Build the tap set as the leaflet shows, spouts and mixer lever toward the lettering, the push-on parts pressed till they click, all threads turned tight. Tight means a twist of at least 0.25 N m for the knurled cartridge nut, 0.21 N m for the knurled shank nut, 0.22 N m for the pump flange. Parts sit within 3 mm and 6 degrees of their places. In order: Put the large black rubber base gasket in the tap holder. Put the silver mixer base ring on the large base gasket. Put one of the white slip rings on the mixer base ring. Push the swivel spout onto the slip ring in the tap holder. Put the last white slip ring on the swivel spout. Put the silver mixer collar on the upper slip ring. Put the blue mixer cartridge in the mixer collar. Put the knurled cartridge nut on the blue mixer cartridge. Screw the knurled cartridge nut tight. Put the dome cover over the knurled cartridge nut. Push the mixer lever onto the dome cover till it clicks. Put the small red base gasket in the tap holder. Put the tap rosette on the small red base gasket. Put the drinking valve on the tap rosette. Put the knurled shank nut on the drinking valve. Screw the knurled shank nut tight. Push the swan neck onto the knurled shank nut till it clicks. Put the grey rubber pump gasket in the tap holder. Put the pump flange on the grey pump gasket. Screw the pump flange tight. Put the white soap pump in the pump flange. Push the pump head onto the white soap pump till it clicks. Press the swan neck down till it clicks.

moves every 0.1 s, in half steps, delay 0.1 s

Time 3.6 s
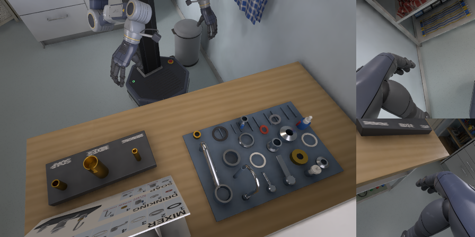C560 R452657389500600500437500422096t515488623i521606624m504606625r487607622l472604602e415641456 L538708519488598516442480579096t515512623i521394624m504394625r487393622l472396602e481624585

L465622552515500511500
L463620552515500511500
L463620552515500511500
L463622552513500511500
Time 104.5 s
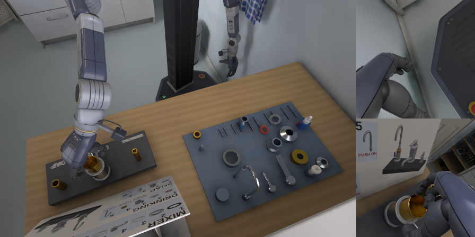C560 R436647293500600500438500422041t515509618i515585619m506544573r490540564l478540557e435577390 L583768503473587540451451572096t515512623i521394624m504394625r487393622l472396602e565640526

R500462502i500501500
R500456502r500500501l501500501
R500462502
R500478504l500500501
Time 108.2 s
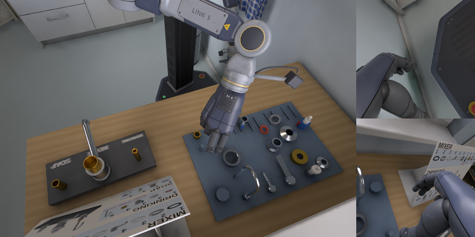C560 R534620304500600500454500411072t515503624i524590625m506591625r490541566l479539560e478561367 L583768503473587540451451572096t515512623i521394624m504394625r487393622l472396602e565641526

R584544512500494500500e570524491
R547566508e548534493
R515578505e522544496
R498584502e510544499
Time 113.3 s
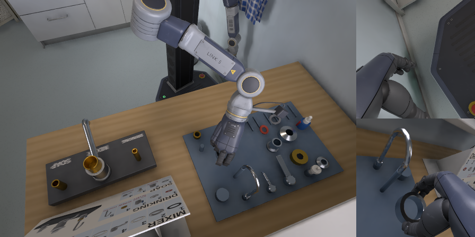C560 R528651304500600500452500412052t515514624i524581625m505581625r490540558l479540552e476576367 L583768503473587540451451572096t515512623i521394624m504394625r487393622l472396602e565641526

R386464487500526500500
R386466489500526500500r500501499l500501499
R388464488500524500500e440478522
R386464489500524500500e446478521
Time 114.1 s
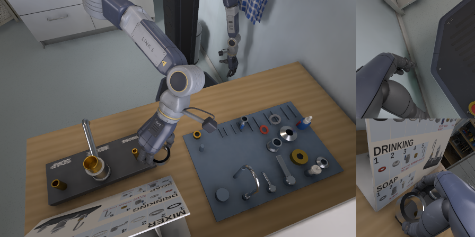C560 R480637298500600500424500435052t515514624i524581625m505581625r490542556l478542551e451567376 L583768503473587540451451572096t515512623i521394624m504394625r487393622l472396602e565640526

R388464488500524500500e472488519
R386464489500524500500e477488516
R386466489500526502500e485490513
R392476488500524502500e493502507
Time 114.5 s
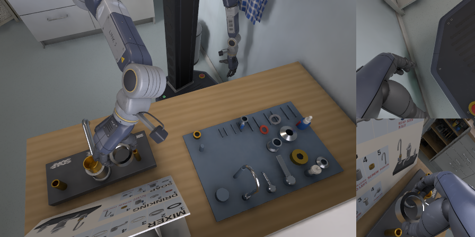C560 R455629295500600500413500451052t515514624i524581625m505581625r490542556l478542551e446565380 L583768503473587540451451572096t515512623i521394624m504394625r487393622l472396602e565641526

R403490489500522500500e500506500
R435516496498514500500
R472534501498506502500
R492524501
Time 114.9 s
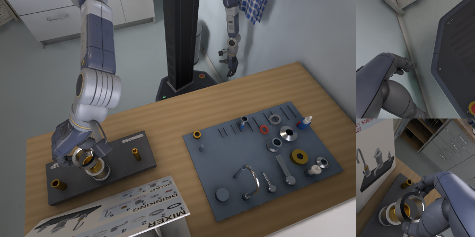C560 R437631293500600500407500463052t515514624i524581625m505581625r490542556l478542551e446568380 L583768503473587541451451572096t515512623i521394624m504394625r487393622l472396602e565641526

hold
R502498504
hold
hold
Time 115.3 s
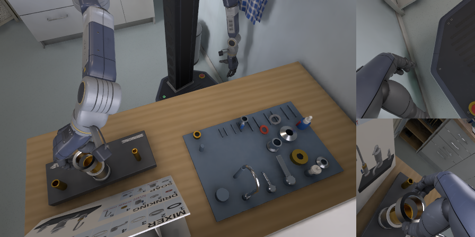C560 R437633293500600500407500463052t515514624i524581625m505581625r490542556l478542551e446568380 L583768503473587540451451572096t515512623i521394624m504394625r487393622l472396602e565641526

R501508506
R503518508
R503518508
R500512504
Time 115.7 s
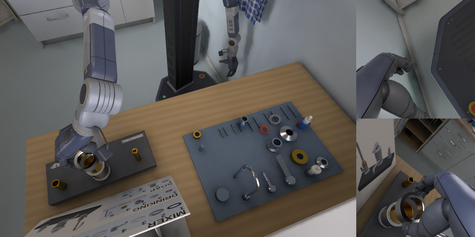C560 R437636293500600500407500463052t515514624i524581625m505581625r490542556l478542551e445570380 L583768503473587540451451572096t515512623i521394624m504394625r487393622l472396602e565641526

R500510502
R502508502
R502504504
hold
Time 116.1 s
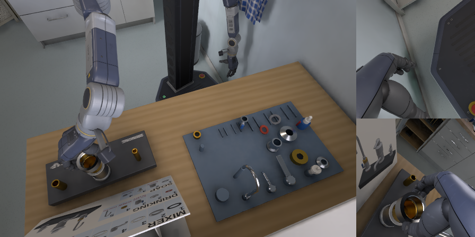C560 R437638293500600500407500463052t515514624i524581625m505581625r490542556l478542551e446571380 L583768503473587540451451572096t515512623i521394624m504394625r487393622l472396602e565641526

hold
hold
Rt501532492m501484496
hold
hold
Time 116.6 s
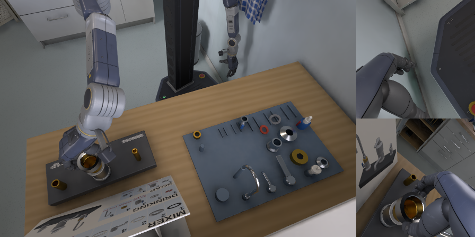C560 R437638294500600500407500463052t515514624i524581625m506581625r490542556l478542551e446571380 L583768503473587540451451572096t515512623i521394624m504394625r487393622l472396602e565641526

R500496504
hold
hold
R500514504
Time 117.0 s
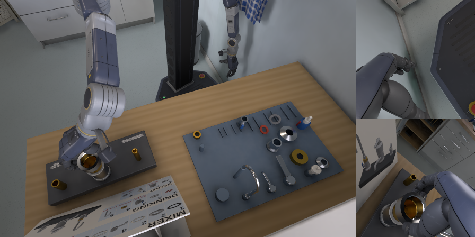C560 R437638294500600500407500463052t514514624i524581625m506581625r490542556l478542551e446571380 L583768503473587541451451572096t515512623i521394624m504394625r487393622l472396602e565641526

R500530504
R502532504
R502526504
R500514504
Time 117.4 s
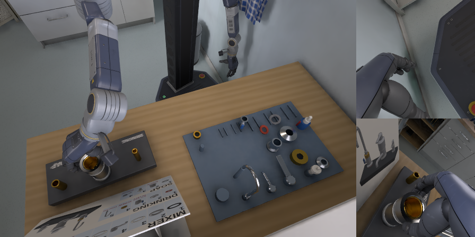C560 R437645293500600500407500463052t514514624i524581625m506581625r490542556l478542551e446575379 L583768503473587541451451572096t515512623i521394624m504394625r487393622l472396602e565640526

R500502504
hold
hold
Rt502520497i499489499m500490498
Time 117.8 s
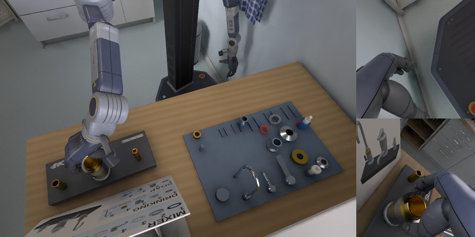C560 R437646294500600500407500463052t514514624i524581625m506581625r490542556l478542551e446576379 L583768503473587540451451572096t515512623i521394624m504394625r487393622l472396602e565641526

Rt500503500i500498500m500498500
Rt500499500i500501500m500501500
Rt499498500i500502500m500502500
Rt500497500i500503500m500503500
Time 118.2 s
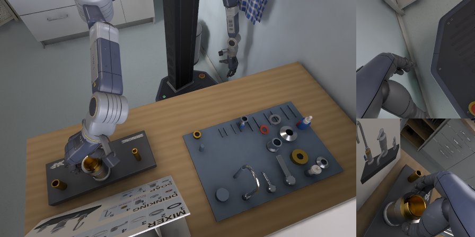C560 R437646294500600500407500463056t515512624i524582625m506583626r490542556l478542551e446576379 L583768503473587541451451572096t515512623i521394624m504394625r487393622l472396602e565641526

Rt500493500i499506500m500506500r500499502l500499501
Rt500492500i499507500m500507500r500497503
Rt500495500i500504500m500503500r500499505l501498505
Rt501499500i500501500r500499504l501499504
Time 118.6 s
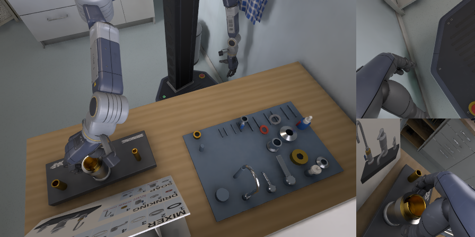C560 R437646294500600500407500463070t514505624i524589626m506590626r490540558l478541552e446576379 L583768503473587540451451572096t515512623i521394624m504394625r487393622l472396602e565641526

Ri500499500l501498504
Rr500500502l500500504
Ri500499500r500500502l500500504
Rr500500502l500500502
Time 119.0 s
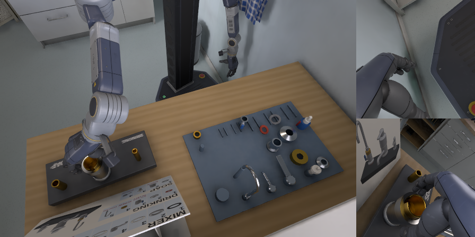C560 R437646294500600500407500463069t515505624i524589625m506589626r490540562l479539558e446576379 L583768503473587540451451572096t515512623i521394624m504394625r487393622l472396602e565641526

Rr500500502l500500501
R500486502r500500502
R500460502r500500502e498474498
R507434505
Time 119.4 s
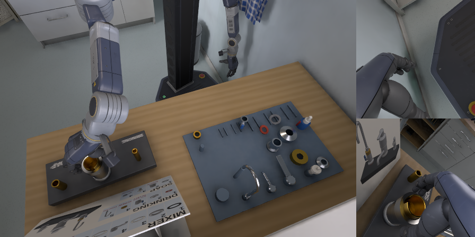C560 R437644294500600500407500463069t515505624i524588625m506589626r490540565l478539559e446573379 L583768503473587541451451572096t515512623i521394624m504394625r487393622l472396602e565641526

R523420510500494498500
R548428516500486498500
R582458522500476500500e491466509
R609486530502468500500e496478504
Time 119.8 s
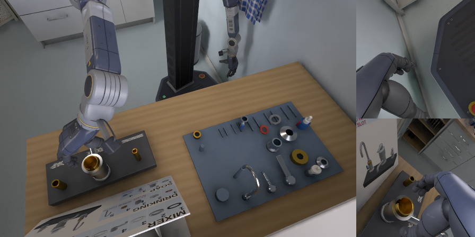C560 R445629296500600499410500456069t515505624i524588625m506589626r490540566l478539559e443564382 L583768503473587540451451572096t515512623i521394624m504394625r487393622l472396602e565640526

R622502533502466500500e502490500
R624508533500464500500e508494495
R624510533500464500500e517496488
R622508533500464498500e523498484
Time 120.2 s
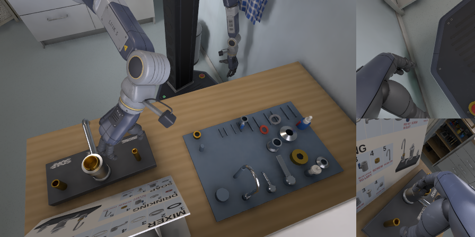C560 R475630303499600500427500431069t515505624i524588625m506589626r490540566l478539559e445562381 L583768503473587540451451572096t515512623i521394624m504394625r487393622l472396602e565641526

R622506533500464498500e526502481
R624508535500464500500e534506477
R624510535500464500500e542506474
R622508533500466498500e546506474
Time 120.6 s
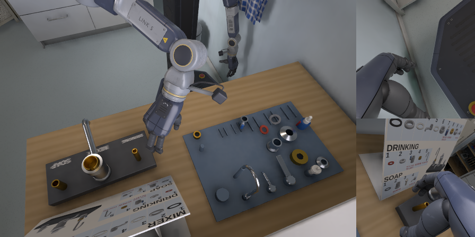C560 R499632309499600500446499416069t515505624i524588625m506589626r490540566l478539559e452563376 L583768503473587540451451572096t515512623i521394624m504394625r487393622l472396602e565641526

R622508533502466498500e552508473
R622508533500464500500e556506475
R622508535500464500500e560508476
R622508535500464500500e562510478
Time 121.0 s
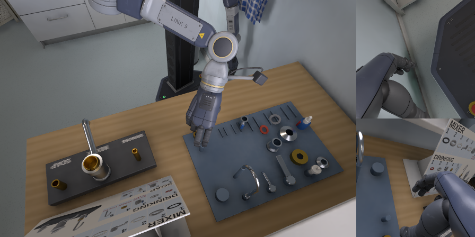C560 R530634316500600500474500403069t515505624i524588625m506589626r490540566l478539559e465564370 L583768503473587541451451572096t515512623i521394624m504394625r487393622l472396602e564641526

R624508533500464498500e570514479
R622508533500464498500e573514483
R622508533500464500500e577518487
R622508533500464500500e578514493
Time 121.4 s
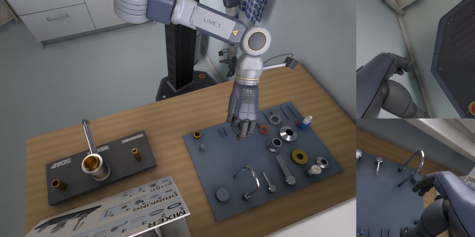C560 R554636322500600500498500400069t515505624i524588625m506589626r490540566l478539559e481568366 L583768503473587540451451572096t515512623i521394624m504394625r487393622l472396602e565640526

R622510533500464498500e582514496
R620508533498466498500e583516502
R620506533498466498500e585516506
R620508533500464500500e588520514
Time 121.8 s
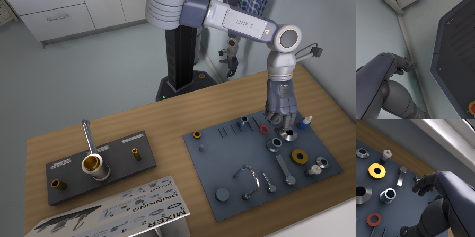C560 R582638329500600500526500403069t515505624i524588625m506589626r490540566l478539559e500571366 L583768503473587540451451572096t515512623i521394624m504394625r487393622l472396602e565641526

R620508533500464500500e590520522
R617512531500466498500e587524528
R611522530498468498500e586532536
R593534525498472498500e578538539
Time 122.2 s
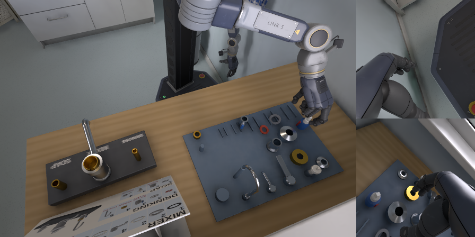C560 R608641335499600501551501414069t515505624i524588625m506589626r490540566l478539559e521576372 L583769503473587540451451572096t515512623i521394624m504394625r487393622l472396602e565641526

R554544515500484498500e551534531
R518542504500494498500e524526518
R500522500
hold
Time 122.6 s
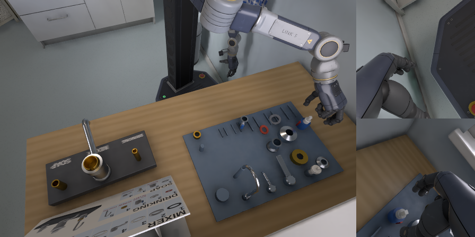C560 R619650338499600501560501420069t515505624i524588625m506589626r490540566l478539559e528582377 L583769503473587540451451572096t515512623i521394624m504394625r487393622l472396602e565640526

hold
R498498500
R498504500t500506500i500494500m500493500
R494520501500496500500t500512500i500488500m500488500
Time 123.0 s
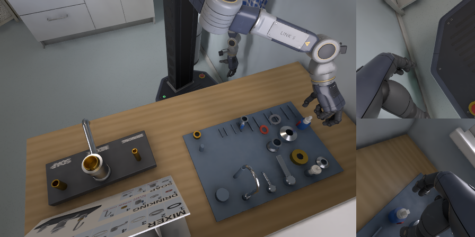C560 R619651338500600500560500420067t515506624i524587626m506587626r490540566l478539559e528582377 L583769503473587540451451572096t515512623i521394624m504394625r487393622l472396602e565640526

R492534499500494500500i500488500m500488500
R492540499t500511500i500489500m500489500
R496538502t500508500i500495500m500494500
R498532502t500502500i500496500m500496500
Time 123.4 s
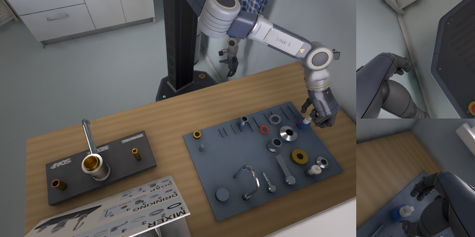C560 R618658338500600501562501421041t515518625i524574626m506574626r490540566l478539559e528587378 L583768503473587540451451572096t515512623i521394624m504394625r487393622l472396602e565640526

R500522502t500503500
R498508500t500503499i500497499m500497499
Rt500502500i500499500m500500499
hold
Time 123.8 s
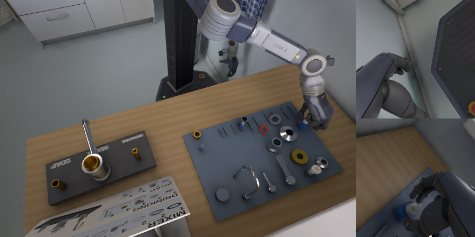C560 R618662338500600500562500421033t515523624i524570625m506570625r490540566l478539559e528589379 L583769503473587540451451572096t515512623i521394624m504394625r487393622l472396602e565640526

R498498502i500501500m500501500
hold
hold
R498500500
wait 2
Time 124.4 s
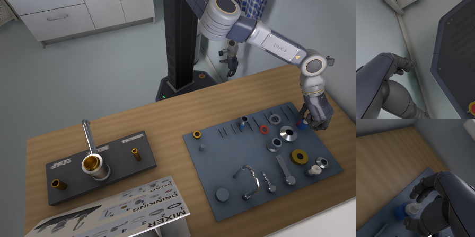C560 R618662337500600500562500421034t515522625i524571625m506571625r490540566l478539559e529589379 L583769503473587540451451572096t515512623i521394624m504394625r487393622l472396602e565640526

hold
R496498502t500506500i500496501m500496501
R496498504
Rt500506500i500495500m500495500
Rt500505500i500493500m500494500
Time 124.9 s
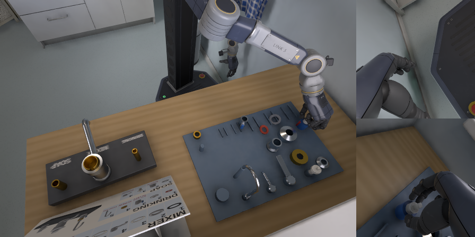C560 R618662338500600500562500421024t515528625i524567626m506567626r490540566l478539559e528589379 L583768503473587540451451572096t515512623i521394624m504394625r487393622l472396602e565640526

Rt500504500i500493500m500494500
Rt500504500i500494500m500497500
Rt500500499i500493499m500500499
Rt500502499i500496499m500497498
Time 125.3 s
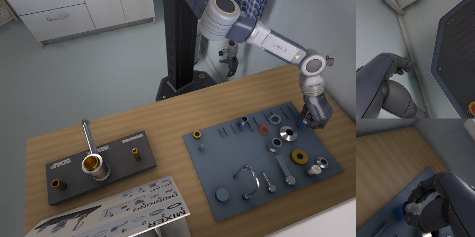C560 R618662338500600500562500421019t515529625i524560626m506565626r490540566l478539559e528589379 L583769503473587540451451572096t515512623i521394624m504394625r487393622l472396602e565640526

Rt500511497i499495498m500494498r500500499l501500499
Rt501519495i498493497m500491497r500500497l501500497
hold
Rt502517495i498491497m500490496r500500497l501500497
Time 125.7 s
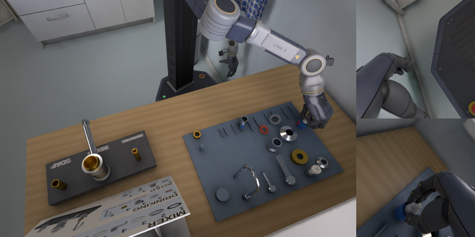C560 R618662338500600500562500421013t514532624i524560626m506561625r491540563l479539557e528589379 L583768503473587540451451572096t515512623i521394624m504394625r487393622l472396602e565640526

Rt503516495i498489497r500500497l501500498
Rl500500498
R496486502t503518494i498489496m499493497r500500497l500500498
R496462502t503520493i497488496m499492497l500500498
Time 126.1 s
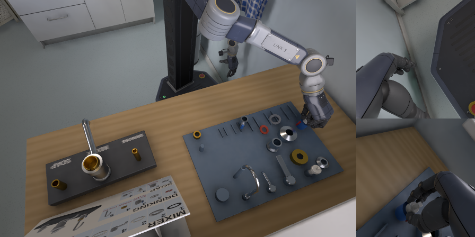C560 R618661338500600500562500421013t515532624i524560626m507560625r491540560l479539554e528588378 L583769503473587540451451572096t515512623i521394624m504394625r487393622l472396602e565640526

R498436500r499501497l500501498e491462485
R498420500t504520493l500501498e491454485
R498422500i498488495e489460489
R498436500e495468494
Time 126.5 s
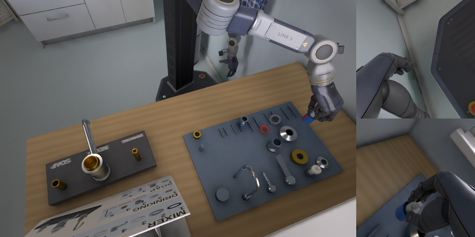C560 R618646338500600500562500421013t515532624i523560626m506560625r490541557l479540552e525579375 L583768503473587540451451572096t515512623i521394624m504394625r487393622l472396602e564641526

R498460502r500501499l500501499 Le504498498
hold
hold
Rr500502499
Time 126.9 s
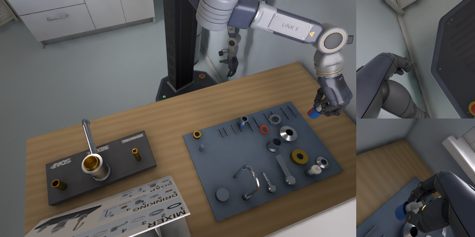C560 R618641338500600500562500421013t515532624i524560626m506560625r490542556l478541551e525577374 L583768503473587540451451572096t515512623i521394624m504394625r487393622l472396602e565641526

hold
B500499501
B498495503
B495488505
B491482508
